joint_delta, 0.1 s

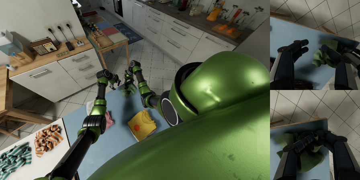R joints 19 24 75 40 -106 85, 593 -324 834, 0 0 -100, -8 -100 0, 5, tips 0 -11 142, 12 12 144, -12 11 144. L joints -33 37 63 29 -72 131, 599 -176 890, 0 0 -100, 18 -98 0, 35, tips 0 26 146, 12 -25 147, -12 -25 147. Torso joints 628. Base. Camera 91 -42 1619, 43 -30 -85, -58 -82 0

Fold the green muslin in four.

R498498502501501502495t500502500i500497500m500497500 L500500500500500500499t500500500i500500500m500500500 B500500500
